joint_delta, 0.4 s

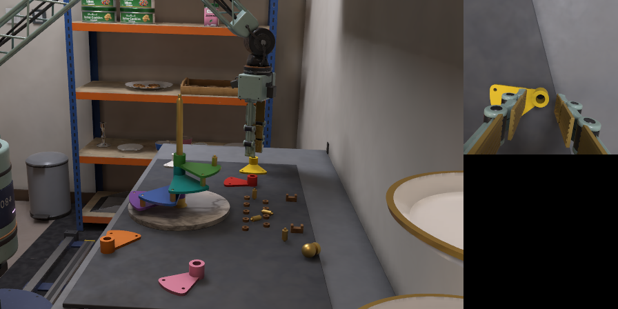R joints -14 45 87 0 48 37, 876 205 852, 0 0 -100, 39 92 0, 49. Torso joints 19. Base. Camera 853 -1413 1293, -3 96 -28, 100 4 3

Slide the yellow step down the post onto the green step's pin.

R500515508500474500500 B500500500
